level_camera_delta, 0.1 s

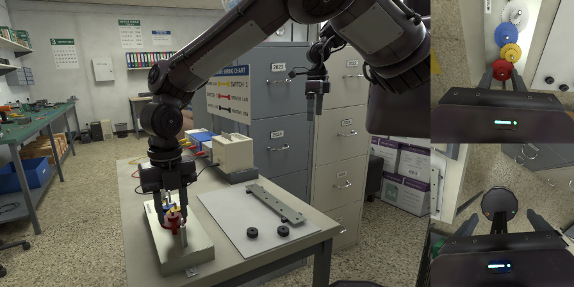R 349 157 861, 0 100 0, 57 0 82, 110. L -109 286 465, 0 100 0, 92 0 39, 40. Base. Camera 372, -2 27 96, 100 5 0

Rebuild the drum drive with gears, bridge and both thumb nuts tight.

R500500500500500500500 L500495500 B500500500
